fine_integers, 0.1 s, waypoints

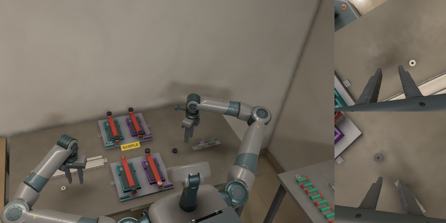R 545 -273 99, 0 1 -100, 60 -80 0, 41. L 502 364 80, -1 -1 -100, 42 91 -1, 43. Base. Camera -544 415 1379, 68 -34 -65, -41 -91 5
54473,-27260,9876,-29746,-9963,-65,4098,50170,36434,8027,-6675,-30659,142,4295,0,0,0

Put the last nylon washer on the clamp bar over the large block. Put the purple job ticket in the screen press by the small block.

53880,-33067,8598,-26515,-16903,-13,4098,53195,41717,5828,-3303,-31249,-26,4295,23,60,3
